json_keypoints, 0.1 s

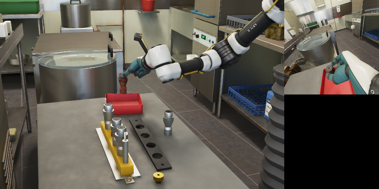R 367 -654 151, 51 -58 -63, -75 -66 1, 11, tips 15 29 124, 15 66 125, 7 45 63, -10 43 56, -22 42 51. Base. Camera 1088 447 538, -56 -76 -34, -81 59 0
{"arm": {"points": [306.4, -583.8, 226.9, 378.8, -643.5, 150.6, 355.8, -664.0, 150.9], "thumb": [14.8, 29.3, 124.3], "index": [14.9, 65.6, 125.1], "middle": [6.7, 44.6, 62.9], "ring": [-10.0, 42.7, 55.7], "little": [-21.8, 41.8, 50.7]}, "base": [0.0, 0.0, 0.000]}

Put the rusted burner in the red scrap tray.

{"arm": {"points": [303.9, -586.1, 209.1, 371.1, -650.5, 132.8, 355.9, -663.5, 133.0], "thumb": [17.6, 46.4, 119.3], "index": [17.5, 47.0, 119.3], "middle": [6.6, 44.7, 62.9], "ring": [-10.2, 42.9, 55.4], "little": [-21.4, 41.8, 50.7]}, "base": [0.1, -0.2, 0.000]}
